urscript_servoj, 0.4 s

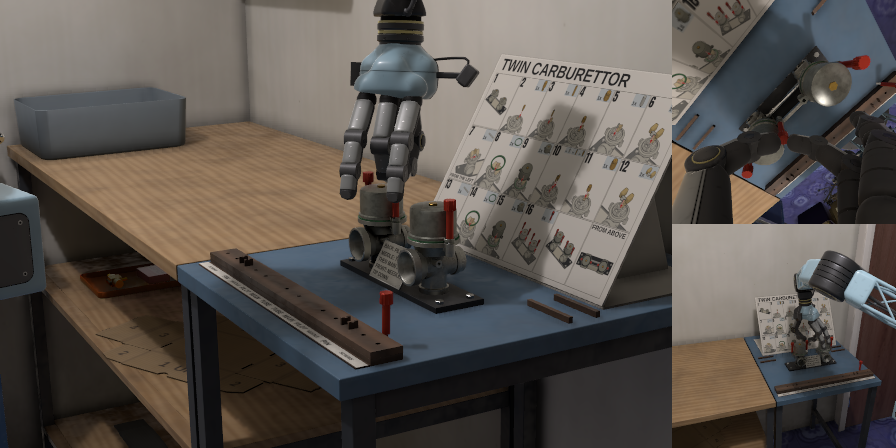R joints -49 65 -67 88 56 74 123, 763 130 934, -11 -6 -99, -85 -51 13, 7, tips 0 -16 159, 30 94 176, 0 14 161, -30 94 176. Torso joints 511. Base. Camera -172 -953 1232, 59 77 -24, 79 -62 -3
servoj([-0.8627, 1.1335, -1.1689, 1.5378, 0.9793, 1.2945, 2.1412])
rq_move(244)
set_thumb([0.000, -0.016, 0.159])
set_index([0.030, 0.094, 0.176])
set_middle([0.000, 0.014, 0.161])
set_ring([-0.030, 0.094, 0.176])
set_torso([0.511])
set_base([0.000, 0.000, 0.0000])

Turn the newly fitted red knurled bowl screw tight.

servoj([-0.8651, 1.1343, -1.1713, 1.5413, 0.9839, 1.2983, 2.1729])
rq_move(255)
set_thumb([0.000, 0.001, 0.147])
set_middle([0.000, -0.015, 0.140])
set_ring([-0.030, 0.095, 0.176])
set_base([0.000, 0.000, 0.0003])
